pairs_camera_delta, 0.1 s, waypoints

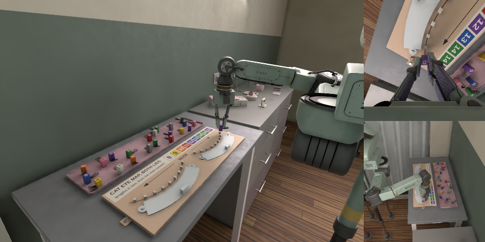R 173 9 864, -1 92 38, -100 -3 3, 15. Base. Camera 391, 1 -92 -38

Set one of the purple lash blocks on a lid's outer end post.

position x=-2 y=+5 z=+4 grip=-6 | base forward=+0 left=+0 turn_left=+0.0
